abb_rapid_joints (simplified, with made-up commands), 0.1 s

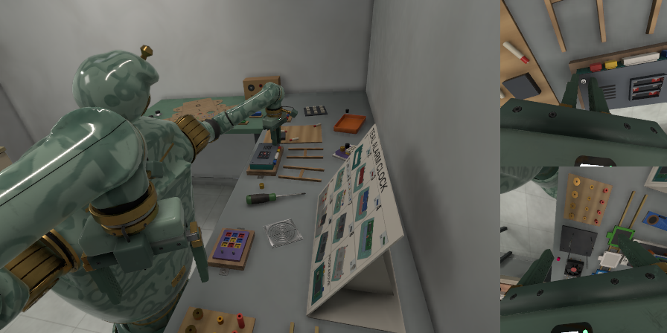R joints 147 49 -91 127 -90 120 -86, 346 -182 1081, -1 0 -100, 82 57 -1, 110. L joints 147 126 -105 96 126 -146 -168, 214 676 858, -1 1 -100, -27 -96 -1, 18. Torso joints 205. Base. Camera 598 -350 1404, -39 76 -51, 91 39 -12
T_ROB_R: MoveAbsJ [146.6,48.9,-91.3,126.7,-89.8,120.3,-85.6], v10, fine, tool0;
T_ROB_R: g_MoveTo 110.0;
T_ROB_L: MoveAbsJ [146.6,125.9,-104.9,96.0,125.5,-146.2,-168.4], v10, fine, tool0;
T_ROB_L: g_MoveTo 17.9;
Set_torso [205.4];
Set_base [0.0,0.0,0.0];

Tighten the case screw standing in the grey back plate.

T_ROB_L: MoveAbsJ [146.5,125.8,-104.8,95.8,125.6,-146.3,-168.4], v10, fine, tool0;
T_ROB_L: g_MoveTo 22.8;
